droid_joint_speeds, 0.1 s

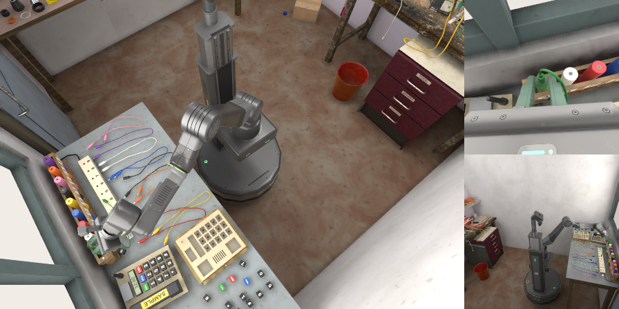R joints 67 51 47 -31 46 46, 236 -784 150, -11 -70 -70, -99 15 0, 21. Torso joints 282. Base. Camera 617 -469 1155, -34 23 -91, 60 80 -2

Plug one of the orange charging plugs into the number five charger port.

[-0.03, -0.11, 0.14, -0.04, -0.01, 0.06, 0.81, 0.000, 0.000, 0.000, 0.00]
